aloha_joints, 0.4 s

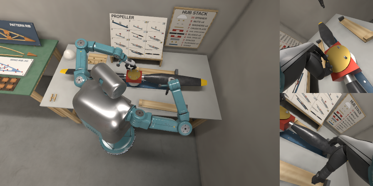R joints 76 69 -38 126 79 -90 35, 451 -289 293, 0 0 -100, 97 26 0, 96, tips 15 -22 118, 21 115 118, 4 117 120. L joints 117 45 -104 117 88 -48 21, 473 96 215, 0 1 -100, -59 80 0, 3, tips 18 -33 107, 18 -59 108, 7 -44 66. Torso joints 275. Base. Camera -155 -367 1199, 42 23 -88, 55 -83 4
[2.038, 0.793, -1.822, 2.035, 1.536, -0.842, 0.363, 0.04, 0.018, -0.033, 0.107, 0.018, -0.059, 0.108, 0.007, -0.044, 0.066, 1.331, 1.204, -0.664, 2.201, 1.376, -1.570, 0.618, 1.00, 0.015, -0.022, 0.118, 0.021, 0.115, 0.118, 0.004, 0.117, 0.120, 0.275, 0.000, 0.000, 0.000]

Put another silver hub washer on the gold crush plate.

[1.987, 0.577, -1.801, 1.982, 1.486, -0.807, 0.439, 0.00, 0.018, -0.035, 0.106, 0.018, -0.056, 0.106, 0.007, -0.044, 0.066, 1.321, 1.206, -0.668, 2.202, 1.370, -1.560, 0.619, 1.00, 0.015, -0.023, 0.118, 0.021, 0.115, 0.118, 0.004, 0.117, 0.120, 0.278, 0.000, 0.000, 0.000]
